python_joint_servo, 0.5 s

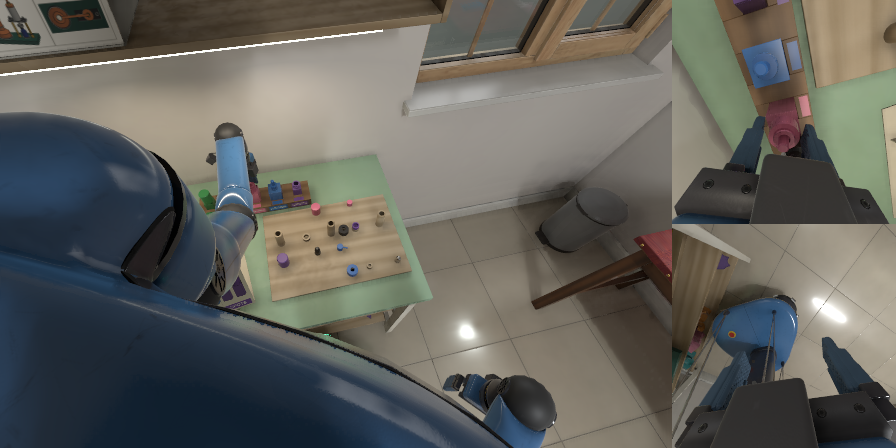R joints 7 -33 136 0 -103 -2, 230 -235 131, 0 0 -100, -8 -100 0, 94. L joints 44 34 57 0 -91 -118, 472 599 107, 0 -1 -100, -96 -29 0, 48. Torso joints 731. Base. Head 30 59. Camera 88 34 891, 44 26 -86, 50 -87 0
right.servo_j([0.127, -0.577, 2.369, -0.004, -1.793, -0.043])
right.gripper.move(0.094)
left.servo_j([0.776, 0.585, 0.996, 0.005, -1.587, -2.054])
left.gripper.move(0.048)
torso.move(0.731)
base.move(0.000, 0.000, 0.000)
head.move(0.525, 1.036)

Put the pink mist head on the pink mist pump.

left.servo_j([0.777, 0.583, 1.017, 0.006, -1.605, -2.059])
left.gripper.move(0.046)
